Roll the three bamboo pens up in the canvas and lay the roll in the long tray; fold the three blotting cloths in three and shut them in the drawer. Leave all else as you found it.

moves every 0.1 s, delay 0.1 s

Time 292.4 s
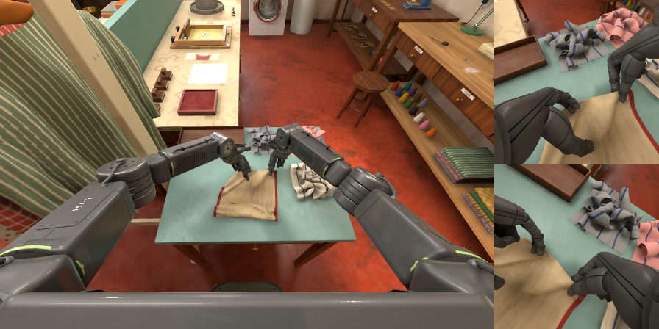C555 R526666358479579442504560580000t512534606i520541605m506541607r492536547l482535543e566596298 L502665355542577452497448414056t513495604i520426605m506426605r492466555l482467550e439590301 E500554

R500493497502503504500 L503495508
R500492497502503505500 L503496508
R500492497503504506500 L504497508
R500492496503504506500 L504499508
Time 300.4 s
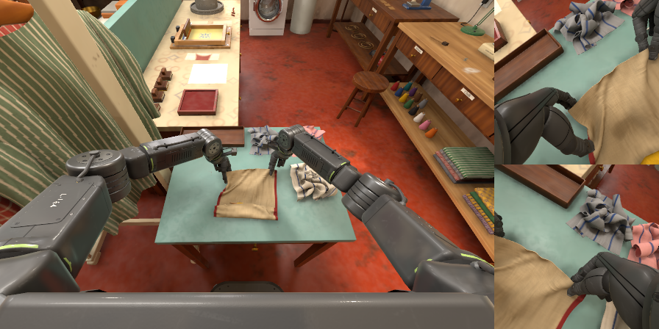C555 R526664358477582448504554584000t512534606i520541605m506541607r492536547l482535543e570598295 L482665352517584449496449414056t513495604i520426605m506426605r492466555l482467550e428585302 E500554

L501499500499500500500t500497500i500501500m500501500
L501499501498500500500t500492500i499503500m500503500r500500499l500500499
L501499502t500497500i500502500m500502500r500500501l501500500
L500500502498500501500t500495500i500505500m500505500
L500500502t500497500i500505500m500505500r500500501
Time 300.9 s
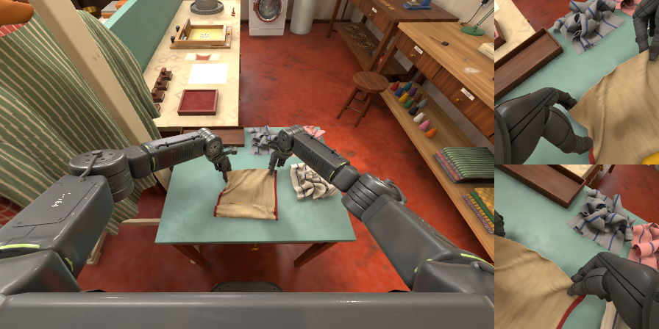C555 R526664358477582448504554584000t512534606i520541605m506541607r492536547l482535543e570598295 L482665353517583448496447415049t513490604i520428605m506428605r492466555l482467550e429585302 E500554

L500500502498500500500t500496500i500505500m500505500
L501499502t500496500i500505500m500505500
L500500502498500500500t500496500i500505500m500505500
L500500502i500505500m500505500
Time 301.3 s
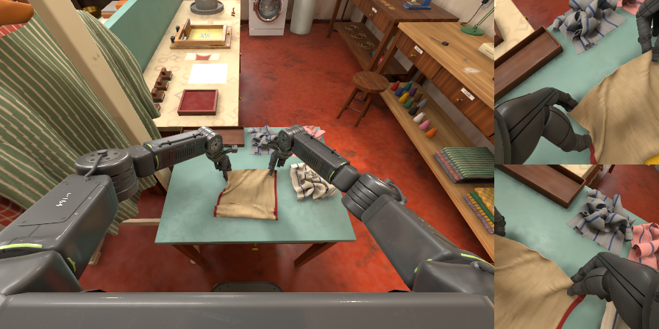C555 R526664358477582448504554584000t512534606i520541605m506541607r492536547l482535543e570598295 L482665354517582446496446416040t513486604i520434605m506434605r492466556l483467550e432585303 E500554

L500500502t500497500i500505500m500505500
L500500502499500500500t500497500i500505500m500505500
L500500502498500500500t500496500i500505500m500505500
L500500502t500496500i500505500m500505500
